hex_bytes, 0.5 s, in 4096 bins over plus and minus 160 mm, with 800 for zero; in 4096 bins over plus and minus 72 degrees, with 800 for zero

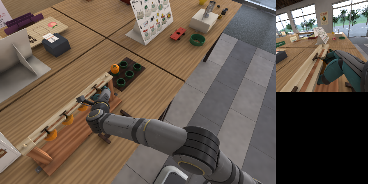R -147 599 408, -59 61 53, 66 -2 75, 40, tips 13 10 105, 18 64 106, 4 62 105. Base. Camera 757, 5 82 57, 100 -6 0

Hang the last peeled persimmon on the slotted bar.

7F27F880E800800800AFF800800800800800800800800800800800800
